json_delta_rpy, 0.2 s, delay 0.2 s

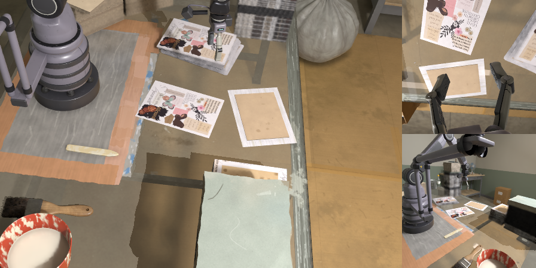R 445 14 214, 0 0 -100, -36 93 0, 59. Camera 429 -1040 1094, 1 64 -77, 99 9 8

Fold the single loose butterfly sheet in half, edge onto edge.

{"arm": {"position": {"x": -10.1, "y": -7.4, "z": -12.9}, "rotation": {"roll": 0.0, "pitch": 0.0, "yaw": 8.0}}}
